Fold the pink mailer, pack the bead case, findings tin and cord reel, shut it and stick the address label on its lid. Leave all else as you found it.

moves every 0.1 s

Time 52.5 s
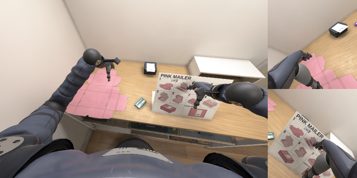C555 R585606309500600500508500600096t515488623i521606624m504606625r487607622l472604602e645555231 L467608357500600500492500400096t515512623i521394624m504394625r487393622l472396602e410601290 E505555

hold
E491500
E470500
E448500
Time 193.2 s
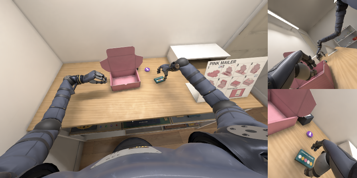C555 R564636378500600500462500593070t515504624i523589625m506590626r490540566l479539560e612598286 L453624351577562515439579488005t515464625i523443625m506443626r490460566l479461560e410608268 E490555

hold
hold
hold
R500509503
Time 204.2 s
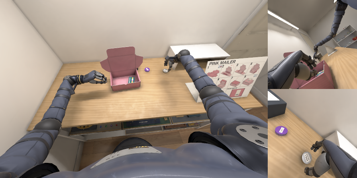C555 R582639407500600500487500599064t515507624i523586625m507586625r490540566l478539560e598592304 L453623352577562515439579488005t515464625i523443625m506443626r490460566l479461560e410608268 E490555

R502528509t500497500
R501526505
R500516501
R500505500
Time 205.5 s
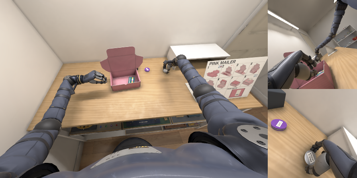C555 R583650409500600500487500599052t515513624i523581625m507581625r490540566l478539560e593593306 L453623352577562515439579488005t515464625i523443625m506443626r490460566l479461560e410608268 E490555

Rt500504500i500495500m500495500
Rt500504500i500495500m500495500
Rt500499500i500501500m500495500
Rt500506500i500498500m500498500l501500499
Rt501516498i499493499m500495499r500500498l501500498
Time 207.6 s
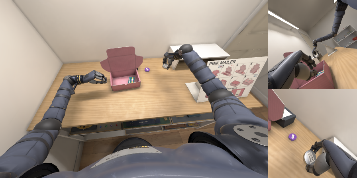C555 R572622394501600501483499598045t515516625i524577625m506575625r490542556l479541551e607592298 L453623352577562515439579488005t515464625i523443625m506443626r490460566l479461560e410608268 E490555

R449501479499492501500
R450501480500492501500
R450500481500492500500
R450500482499492500500
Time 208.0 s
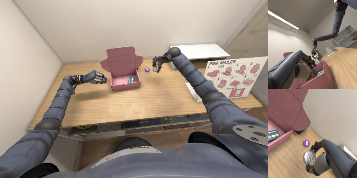C555 R548623384500600500470500595045t515516625i524577625m506575625r490543556l478542550e603596298 L453623352577562515439579488005t515464625i523443625m506443626r490460566l479461560e410608268 E490555

R449499484499493500500
R448499486500493500500
R448499488500492501500
R448499488500492501500e474503512
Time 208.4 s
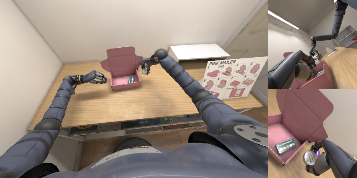C555 R526622378500600500459500591045t515516625i524577625m506575625r490543556l478542550e592599302 L453623352577562515439579488005t515464625i523443625m506443626r490460566l479461560e410608268 E490555

R448500488500492500500
R448499489500492500500
R448499489500493500500
R448499489500493500500
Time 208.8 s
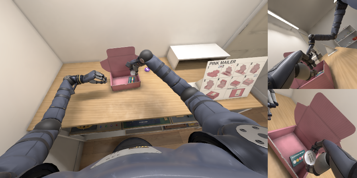C555 R503622373500600500450500586045t515516625i524577625m506575625r490543556l478542550e579600307 L453623352577562515439579488005t515464625i523443625m506443626r490460566l479461560e410608268 E490555

R449500488500492500500
R448499488500492501500
R448501489500493501500
R451505490500493500500
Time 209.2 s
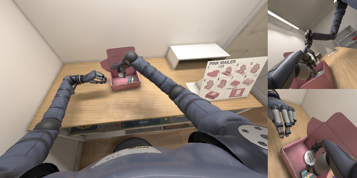C555 R481623368500600499440500580045t515516625i524577625m506575625r490543556l478542550e563599310 L453623352577562515439579488005t515464625i523443625m506443626r490460566l479461560e410608268 E490555

R464521494500495500500
R478537498501497500500t503528493
R491549500
R499550501
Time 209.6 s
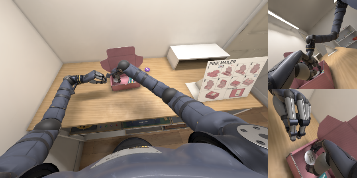C555 R472639367501600500437501577045t515516624i524577625m506575625r490543556l478542550e555603308 L453623352577562515439579488005t515464625i523443625m506443626r490460566l479461560e410608268 E490555

R501538501500500501500e502509492
R501523500
R501513500
R501508500
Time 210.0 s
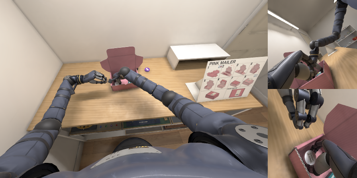C555 R472649367500600500437500577045t515516624i524577625m506575625r490543556l478542550e555606305 L453623352577562515439579488005t515464625i523443625m506443626r490460566l479461560e410608268 E490555

hold
hold
Rt502521496i498489498m500491498
R500501500t501507499i499496499m500497499
Rt500499500i500501500m500501500
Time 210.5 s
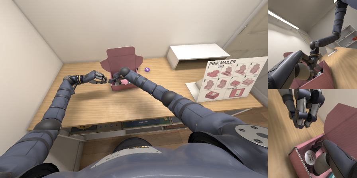C555 R472649368500600500437500577045t515516624i524578625m506575625r490543556l478542550e555606305 L453623352577562515439579488005t515464625i523443625m506443626r490460566l479461560e410608268 E490555

Rt500498500i500502500m500502500
Rt500497500i500503500m500503500
Rt500496500i500504500m500504500
Rt500491500i500509500m500510500r500498504l500499503
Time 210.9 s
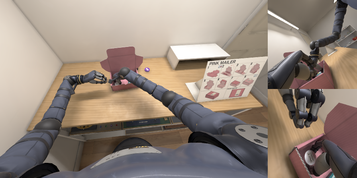C555 R472649367500600500437500577052t515513624i524581625m506578625r490543556l478542550e555606305 L453623352577562515439579488005t515464625i523443625m506443626r490460566l479461560e410608268 E490555

Rt500493500i500506500m500511500r500499504
Rt500496500m500510500r500498507l501498506
Ri499500500m500507500r500500504l500499503
Rt500501500
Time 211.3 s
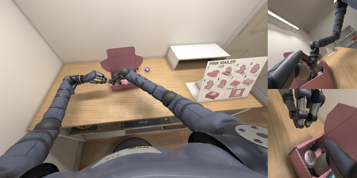C555 R472649368500600500437500577066t515506624i524587625m506589625r490541561l478540555e555606305 L453623352577562515439579488005t515464625i523443625m506443626r490460566l479461560e410608268 E490555

Rm500502500r500500502l500500502
R500497500m500500501r500500502
R500479500m500498501r500500502
R500460499m500496500r500500502l501500502
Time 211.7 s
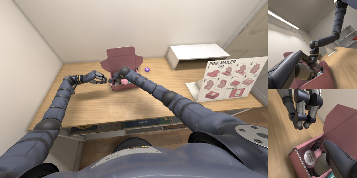C555 R472648367500600500437500577067t515507624i523587625m506591625r490541564l478539557e555605306 L453623352577562515439579488005t515464625i523443625m506443626r490460566l479461560e410608268 E490555

R501451497m500496500
R504453495r500499501
R516461498500502500500r500499501
R530473503500504500500m500499500
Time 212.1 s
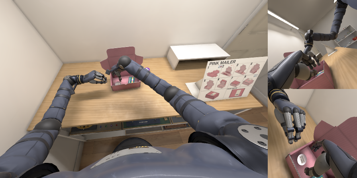C555 R475626366500600500438499578064t515507624i523587625m506587625r490541566l479539559e558601310 L453623352577562515439579488005t515464625i523443625m506443626r490460566l479461560e410608268 E490555

R541486507499505500500
R547496509499506500500
R548500511500507500500
R548500511500507499500e534498495
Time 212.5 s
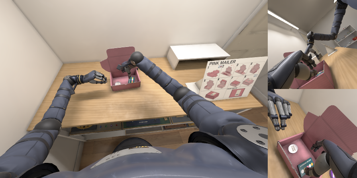C555 R494623370499600500445499583064t515507624i523587625m506586625r490540566l479539559e571601308 L453623352577562515439579488005t515464625i523443625m506443626r490460566l479461560e410608268 E490555

R548500511500507499500
R548500512500507500500
R548500511499506500500
R548499511500506500500
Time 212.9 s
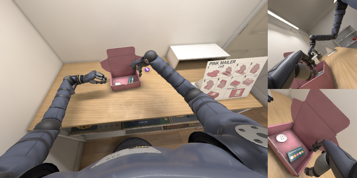C555 R512623374500600500453500588064t515507624i523587625m506586625r490540566l479539559e585600305 L453623352577562515439579488005t515464625i523443625m506443626r490460566l479461560e410608268 E490555

R547500511500507500500
R547500511500507500500
R548500512500506500500
R545500514500506499500
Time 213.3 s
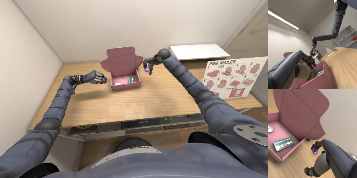C555 R533622379499600500461500592064t515507624i523587625m506586625r490540566l479539559e597598301 L453623352577562515439579488005t515464625i523443625m506443626r490460566l479461560e410608268 E490555

R525500528
R503503544500502500500
R492512550
R491523547
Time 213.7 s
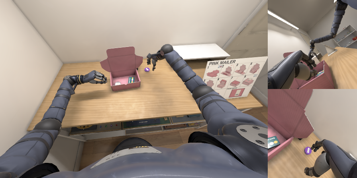C555 R541625396499600499466500594064t515507624i523587625m506586625r490540566l479539559e591594307 L453623352577562515439579488005t515464625i523443625m506443626r490460566l479461560e410608268 E490555

R493532541
R494535534
R496524520
hold
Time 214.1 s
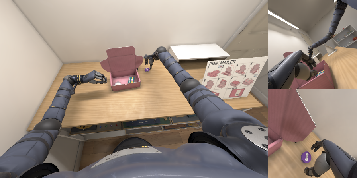C555 R539638410499600499466501594064t515507624i523587625m506586625r490540566l479539559e577591314 L453624351577562515439578488005t515464625i523443625m506443626r490460566l479461560e410608268 E490555

hold
hold
hold
hold
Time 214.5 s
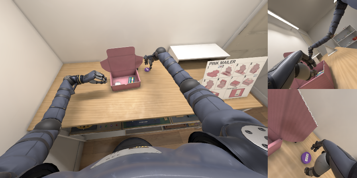C555 R539637410500600500466500594064t515507624i523587625m506586625r490540566l479539559e577592314 L453623352577562515439579488005t515464625i523443625m506443626r490460566l479461560e410608268 E490555

R499511506t500497500i500503500m500503500
R499522510
R498528508
R499527504
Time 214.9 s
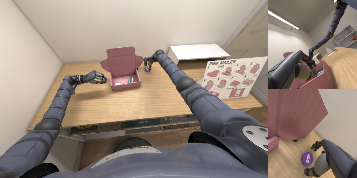C555 R539645413500600500466500594069t515505624i523589625m506589625r490540566l479539559e571591315 L453623352577562515439579488005t515464625i523443625m506443626r490460566l479461560e410608268 E490555

R500516501
R500505500
hold
hold
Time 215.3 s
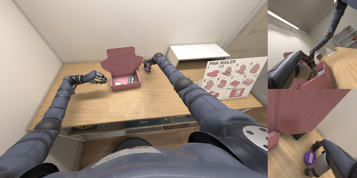C555 R538650414500600500466500594070t515505624i523589625m506589625r490540566l479539559e569591315 L453623352577562515439579488005t515464625i523443625m506443626r490460566l479461560e410608268 E490555

Rt500504500i500495500m500496500
Rt500505500m500495500
Rt500505500i500495500m500495500
Rt500505500i500495500m500495500
Rt500504500i500495500m500495500
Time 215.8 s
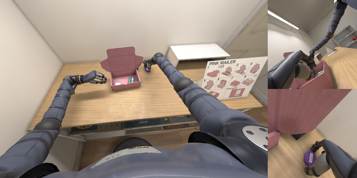C555 R538650414500600500466500594060t515509624i523584625m506584625r490540566l479539559e569591315 L453623352577562515439579488005t515464625i523443625m506443626r490460566l479461560e410608268 E490555

Rt500504500i500495500m500495500
Rt500504500i500495500m500495500
Rt500504500i500495500m500495500
Rt500504500i500495500m500495500
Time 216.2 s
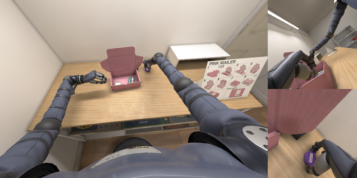C555 R539650414500600500466500594048t515514624i523577625m506577625r490540566l479539559e569591315 L453623352577562515439579488005t515464625i523443625m506443626r490460566l479461560e410608268 E490555

Rt500504500i500495500m500495500
Rt500499500i501500500m500495500
Rt500499500i500501500m500495500
Rt500505499i500498499m500498499
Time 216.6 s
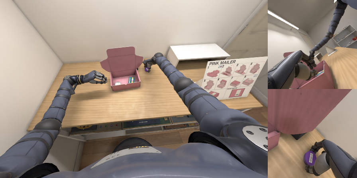C555 R539650414500600500466500594045t515514625i524575625m506573626r490540566l479539559e569591315 L453623352577562515439579488005t515464625i523443625m506443626r490460566l479461560e410608268 E490555

Rt501517498i499492499m500495498r500500498l500500498
Rt502527495i499488498m500491497r500500497
Rt502526494i499488498m500488496l501500497
Rt502526494i499486498m500486496r500500497
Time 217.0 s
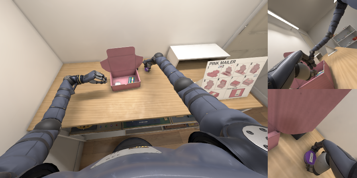C555 R539650414500600500466500594039t515519624i524574625m506573625r490540564l479539557e569591315 L453623352577562515439579488005t515464625i523443625m506443626r490460566l479461560e410608268 E490555

Ri498485497r500500497l501501498
Rl500500498
Ri498486497r500500497l500500498
hold
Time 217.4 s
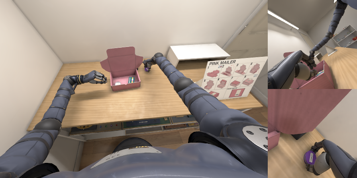C555 R539650414500600500466500594039t515519624i524573625m507572625r490540561l479540555e569591315 L453623352577562515439579488005t515464625i523443625m506443626r490460566l479461560e410608268 E490555

R500496499r500501497l500501498
R501478496
R502460491
R502452482r500501498l500501498e532500493
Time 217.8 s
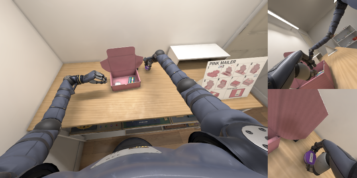C555 R539641412500600500466499594038t515519624i524573625m507572626r490541558l479541553e575592314 L453624351577562515439579488005t515464625i523443625m506443626r490460566l479461560e410608268 E490555

R503454474
R505461467
R505470461r500501499
R504483454499501500500
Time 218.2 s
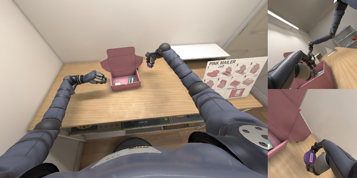C555 R541624398500600501466499594038t515519624i524573625m507572626r490542556l478542551e589593308 L453624352577562515439579488005t515464625i523443625m506443626r490460566l479461560e410608268 E490555

R500494451
R484500458499502500500
R466500470499504500500
R452501481498505500500
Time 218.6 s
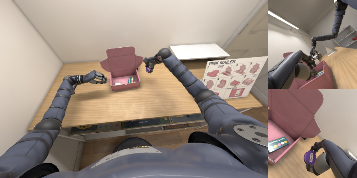C555 R534622381500600501470499595038t515519624i524573625m507572626r490542556l478542551e594599302 L453623352577562515439579488005t515464625i523443625m506443626r490460566l479461560e409608268 E490555

R448501487499506500500
R447499490499506500500
R448498491500506500500
R448499491500505500500e460500511
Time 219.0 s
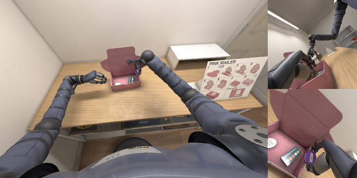C555 R515622377500600500478500597038t515519624i524573625m507572626r490542556l478542551e578602306 L453624352577562515439579488005t515464625i523443625m506443626r490460566l479461560e410608268 E490555

R448500491500505500500
R449502492500506500500
R451507495500506500500
R464522504
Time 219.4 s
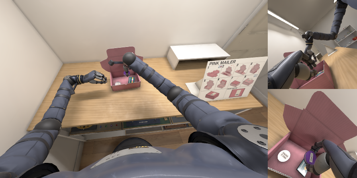C555 R492623373500600500486500599038t515519624i524573625m507572626r490542556l478542551e559601309 L453623352577562515439579488005t515464625i523443625m506443626r490460566l479461560e410608268 E490555

R479537512
R493548512500501500500
R499549507
R501538503501500501500e501509493
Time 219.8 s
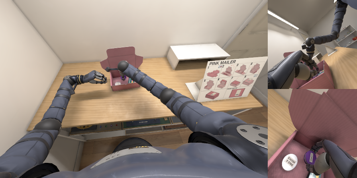C555 R484639377501600499489501599038t515519624i524573625m507572626r490542556l478542551e552604306 L453623351577562515439579488005t515464625i523443625m506443626r490460566l479461560e410608268 E490555

R501523501
R501513500
R501508500
hold
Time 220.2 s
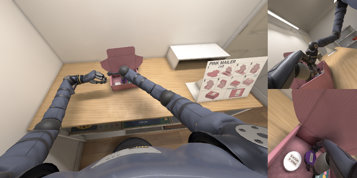C555 R484649378500600500489500599038t515519624i524573625m507572626r490542556l478542551e552605305 L453623352577562515439579488005t515464625i523443625m506443626r490460566l479461560e410608268 E490555

hold
hold
Rt501513498i499493499m500493498 Lt500507500i500492500m500492500
Rt500501500i500499500m500499500 Lt500508500m500491500
Rt500498500i500502500m500502500
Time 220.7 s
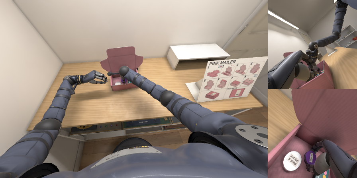C555 R484649378500600500489500599040t515518624i524573626m507572626r490542556l478542551e553605305 L453623352577562515439579488015t515468625i523438625m506438626r490460566l479461560e410608268 E490555

R500501500t500498500i500503500m500503500
Rt500498500i500504500m500504500
Rt500494500i500507500m500511500r500499502l500499501
R500500500t500490500i500509500m500515500r500497503l501497503
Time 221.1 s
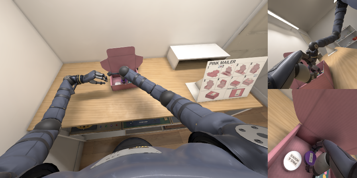C555 R484649378500600500489500599045t515515625i524577626m507574625r490542556l478542551e553605305 L453623352577562515439579488021t515471625i523435625m506435626r490460566l479461560e410608268 E490555

Rt500490500m500515500r500499506l501498505
Rt500496500m500511499r500499504
Rt500501500i499501500r500500503
Rm499504499r500500502l500501503
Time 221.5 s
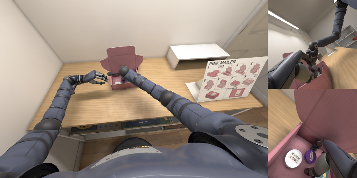C555 R484649378500600500489500599066t515506625i524585626m507589625r490540562l479539556e553606305 L453623352577562515439579488022t515471625i523435625m506435626r490460566l479461560e410608268 E490555

R500500500t500502500m499501500r500500502l500500504
Rm499499500r500500502
Rt500507500i500497500m500497501r500500502l500500501
R500488500t501517499i500492500m500491500r500501499l500500498
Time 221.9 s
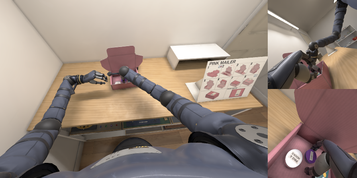C555 R484649378500600500489500599063t515509625i523585626m506590625r490540564l479539559e553605305 L453623352577562515439579488022t515471625i523435625m506435626r490460566l479461560e410608268 E490555

R500467499t502526496i499487499m500487499r500500497l501500497
R501452495t500495500i500503500m501497500r500500502l500500501
R503450486r500500502l500500502
R505452479r500500502l500500502e510492507
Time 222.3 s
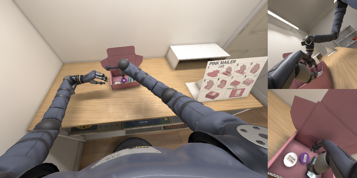C555 R484634376500600500489500599043t516522624i523579626m506581625r491540564l479539558e554603308 L453623352577562515439579488022t515471625i523435625m506435626r490460566l479461560e410608268 E490555

R508455475500500500500r499500501
R511456473501499500500e516490508 L504504501
R513457472501498500500e519485511 L509512503
R515457475502497500500r500500501e517485510 L512518504
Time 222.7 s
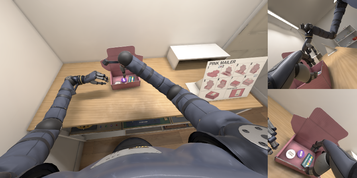C555 R489612364499600503487497599060t515509625i523585626m507585625r490540566l479539559e561598311 L455626352577562515439579488022t515471625i523435625m506434626r490460566l479461560e411608269 E490555

R517455480502497500500e513487509 L511521504500499500500
R519454487503496500500e512485509 L507523502
R521452495504496500500 L503525501
R517463500504496500500 L501518500
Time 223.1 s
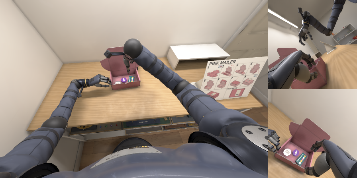C555 R497592358498600508482491598061t515509625i523585626m507585625r490540566l479539559e567592315 L458636353577561516440579488022t515471625i523435625m506434626r490460566l479461560e416609271 E490555

R508482501 L500509500
hold
Lm501504499
R500501501
